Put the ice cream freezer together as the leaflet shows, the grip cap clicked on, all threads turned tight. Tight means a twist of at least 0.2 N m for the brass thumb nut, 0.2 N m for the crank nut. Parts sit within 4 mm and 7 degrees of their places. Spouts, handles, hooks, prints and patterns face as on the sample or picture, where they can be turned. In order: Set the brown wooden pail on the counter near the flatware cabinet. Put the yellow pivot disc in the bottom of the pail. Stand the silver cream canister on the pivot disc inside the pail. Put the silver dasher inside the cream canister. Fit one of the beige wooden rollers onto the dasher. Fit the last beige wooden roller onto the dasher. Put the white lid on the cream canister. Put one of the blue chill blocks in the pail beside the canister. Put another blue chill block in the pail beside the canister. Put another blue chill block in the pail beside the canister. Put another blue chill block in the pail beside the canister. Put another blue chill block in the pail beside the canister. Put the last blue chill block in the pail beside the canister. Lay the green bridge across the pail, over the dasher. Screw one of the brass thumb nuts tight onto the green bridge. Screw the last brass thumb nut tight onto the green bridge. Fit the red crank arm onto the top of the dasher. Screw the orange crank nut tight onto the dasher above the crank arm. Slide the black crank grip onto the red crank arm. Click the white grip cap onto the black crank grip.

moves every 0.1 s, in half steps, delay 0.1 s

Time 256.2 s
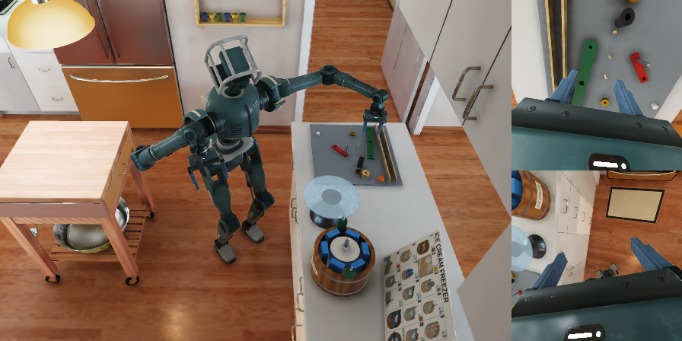C547 R459787499527591468408515464110e387784529 L650840631498600490401499512064e595788686

L526570544496504500500
L528576545496506500500
L525576538496506500500
L520572534496504500500
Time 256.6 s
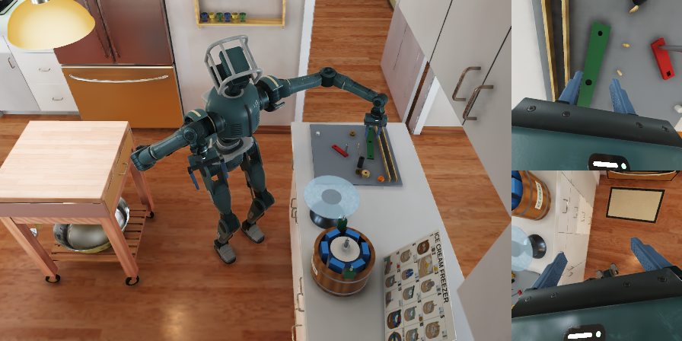C547 R459787500527591468408515464110e387784529 L655855640498599487401500516048e594793689

L512554520
L506534510
L501514503
L500504500500500500500
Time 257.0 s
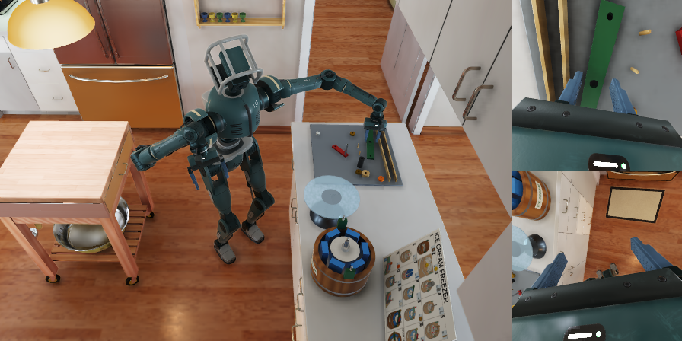C547 R459787500527591468408515464110e387784529 L658866643498599485402500517048e595797688

hold
L500500500
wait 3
L501500498
hold
hold
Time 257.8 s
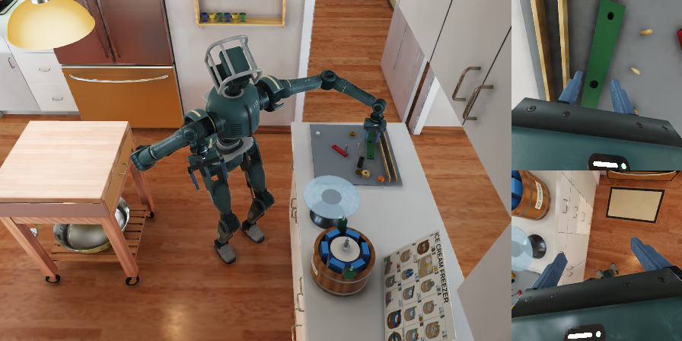C547 R459787500527591468408515464110e387784529 L658866643497599485402500517048e595797688

hold
L500516500
L500530500
L500534500e502504492
L500528500e502502492
